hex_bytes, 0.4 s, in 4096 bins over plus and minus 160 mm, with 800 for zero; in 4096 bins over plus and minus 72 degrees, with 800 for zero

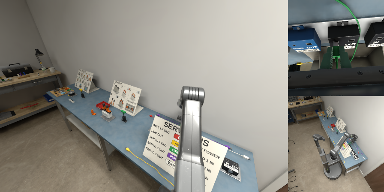R 287 677 599, -36 79 -49, 81 0 -59, 15. Base. Camera 755, 0 50 87, 100 0 0

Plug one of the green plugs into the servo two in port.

82C80684C800800800FFF800800800
